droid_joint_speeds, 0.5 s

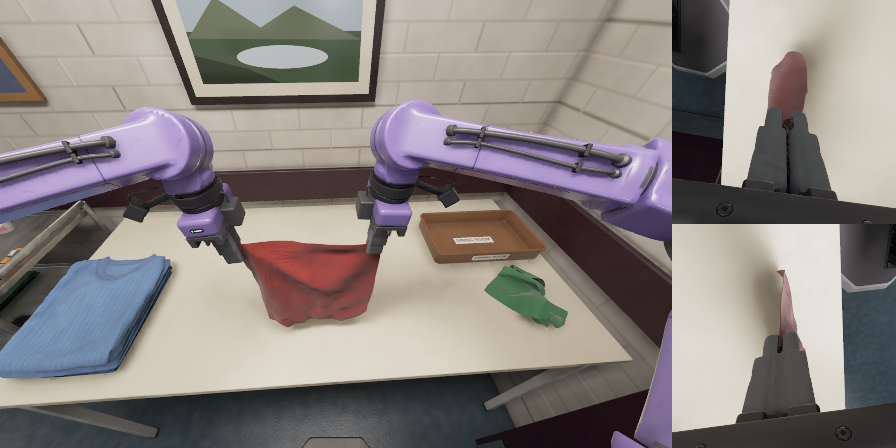R joints 128 34 76 103 -23 -105 5, 436 -72 352, -1 9 -100, -100 -7 0, 2. L joints 143 53 60 115 -21 -105 2, 417 186 351, 1 -9 -100, 100 7 0, 6. Torso joints 750. Base. Head 0 43. Camera 133 0 691, 73 0 -68, 0 -100 0

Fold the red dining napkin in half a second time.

[0.00, 0.00, 0.00, 0.00, 0.00, 0.00, 0.00, 1.00, 0.00, 0.00, 0.00, 0.00, 0.00, 0.00, 0.00, 1.00, 0.000, 0.000, 0.000, 0.000, 0.00, 0.00]
